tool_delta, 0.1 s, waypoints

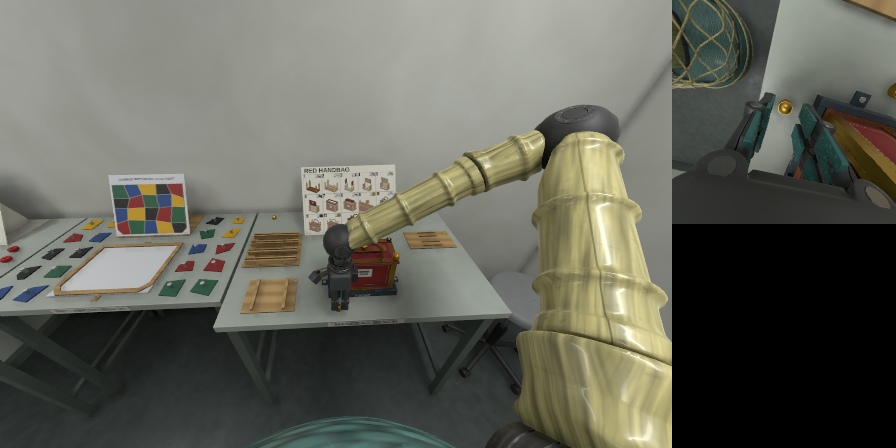R 10 593 415, 0 100 -1, -4 1 100, 34. Base. Camera 648, 0 60 80, 100 0 0

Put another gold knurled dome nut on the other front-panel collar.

R499499503500501499500 B500500500
